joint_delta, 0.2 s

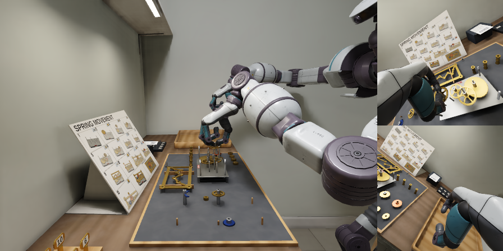R joints 85 88 -52 118 -106 62 -152, 639 -471 213, 0 -1 -100, 100 9 0, 19, tips 24 31 133, 25 86 135, 9 54 93. L joints 84 24 -56 112 28 -108 68, 720 2 134, -2 1 -100, -99 -17 2, 0, tips 25 -44 132, 27 -68 136, 9 -56 78. Torso joints 427. Base. Camera 794 851 357, 3 -99 -16, -100 -2 -3

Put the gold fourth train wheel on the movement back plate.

R500501500501500499501501t500500500i500500500m500500500 L492495488494479510512501t501491496i502511494m500500500 B500500500
